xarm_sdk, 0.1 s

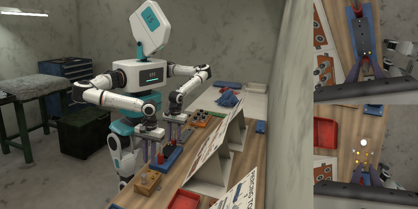R 464 -321 104, 0 0 -100, -94 -33 0, 25. L 383 -50 74, 1 0 -100, -94 -33 -1, 40. Base. Camera 1110 -936 687, -66 67 -33, 71 71 2
right.set_servo_cartesian([464.5, -321.1, 103.6, 179.9, 0.1, -70.9])
right.set_gripper_position(163)
left.set_servo_cartesian([382.6, -49.9, 74.5, -179.6, 0.0, -70.9])
left.set_gripper_position(267)
base.move(0.0, 0.0, 0.0)

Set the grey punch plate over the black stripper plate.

right.set_servo_cartesian([464.6, -321.1, 103.6, 179.9, 0.1, -70.9])
left.set_servo_cartesian([382.5, -49.9, 78.2, -179.6, 0.0, -70.9])
